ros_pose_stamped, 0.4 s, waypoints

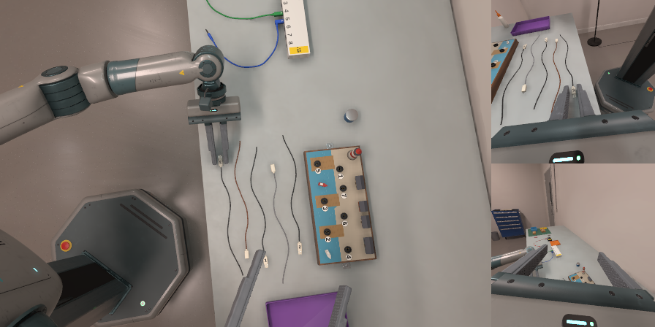R 424 -461 432, 94 23 -24, 21 -97 -11, 128. L 535 -198 19, -58 -49 -65, -65 76 0, 19. Camera 449 -342 1010, 11 8 -99, 58 -82 0
right_pose: {position: {x: 0.4245, y: -0.4612, z: 0.4323}, orientation: {x: -0.785, y: -0.051, z: -0.608, w: 0.107}}
right_gripper: {position: 0.1280}
left_pose: {position: {x: 0.5349, y: -0.1975, z: 0.0188}, orientation: {x: 0.312, y: -0.852, z: 0.144, w: 0.395}}
left_gripper: {position: 0.0194}

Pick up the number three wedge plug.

right_pose: {position: {x: 0.4245, y: -0.4611, z: 0.4324}, orientation: {x: -0.784, y: -0.052, z: -0.609, w: 0.107}}
left_pose: {position: {x: 0.5348, y: -0.1969, z: 0.0172}, orientation: {x: 0.313, y: -0.852, z: 0.144, w: 0.394}}
left_gripper: {position: 0.0004}
